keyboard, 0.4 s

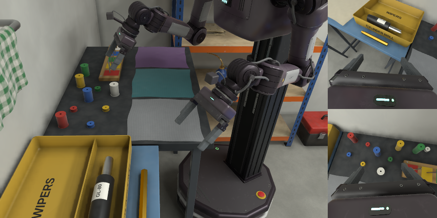R -197 472 976, -55 82 -17, -29 0 96, 110. L 80 489 572, -63 71 -32, -45 0 89, 110. Base. Camera 1422, 1 58 81, 100 -1 0

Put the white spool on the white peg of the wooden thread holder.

R> d5 f44 s8 e2 x40
